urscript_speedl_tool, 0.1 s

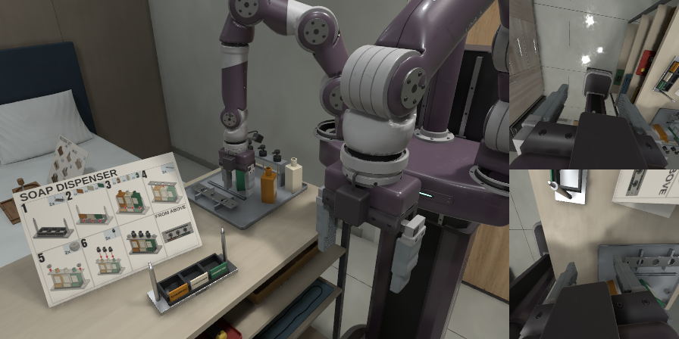R -68 517 897, 0 100 -1, -83 0 56, 68. L 123 309 347, 0 100 0, -69 0 73, 94. Base. Camera 692, -2 45 89, 100 4 0

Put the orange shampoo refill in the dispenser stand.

speedl(in_tool([-0.283, 0.030, -0.009, -0.01, 0.00, -0.32]), a=5) # right
rq_move(69) # right
speedl(in_tool([0.000, 0.000, 0.000, 0.00, 0.00, 0.00]), a=5) # left
rq_move(0) # left
set_base([0.000, 0.000, 0.00])
